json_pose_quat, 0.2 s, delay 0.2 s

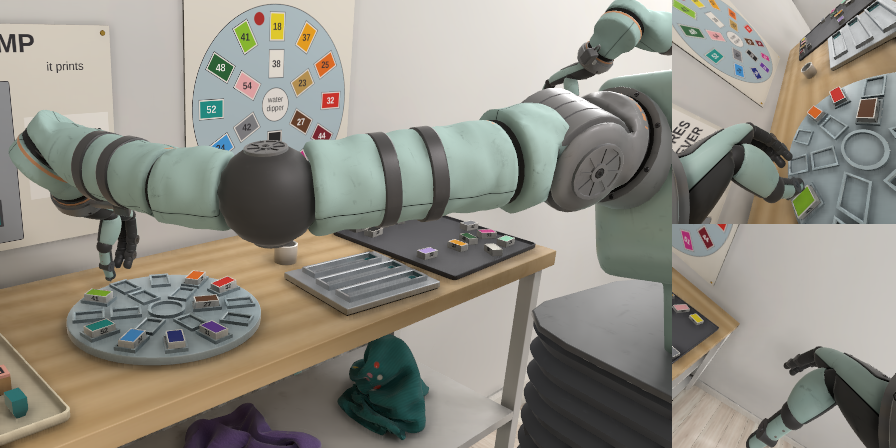R 506 -267 1010, 0 0 -100, 100 0 0, 81, tips 13 -10 103, 18 89 104, 3 90 105. L 494 579 855, 4 -2 -100, -72 69 -4, 25, tips 13 -21 104, 18 -58 105, 3 -58 105. Base. Camera -345 805 1199, 79 -53 -31, -55 -84 5
{"right": {"position": [0.506, -0.267, 1.010], "rotation": [0.001, -0.707, -0.707, 0.000], "gripper": 0.081, "thumb": [0.013, -0.010, 0.103], "index": [0.018, 0.089, 0.104], "middle": [0.003, 0.090, 0.105]}, "left": {"position": [0.494, 0.579, 0.855], "rotation": [0.014, -0.395, 0.919, -0.015], "gripper": 0.025, "thumb": [0.013, -0.021, 0.104], "index": [0.018, -0.058, 0.105], "middle": [0.003, -0.058, 0.105]}, "base": [0.000, 0.000, 0.000]}

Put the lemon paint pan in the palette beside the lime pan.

{"right": {"position": [0.506, -0.267, 1.009], "rotation": [0.002, -0.707, -0.707, 0.000]}, "left": {"position": [0.509, 0.506, 0.856], "rotation": [0.016, -0.436, 0.900, -0.016], "thumb": [0.013, -0.020, 0.105], "index": [0.017, -0.057, 0.105], "middle": [0.003, -0.059, 0.105]}}
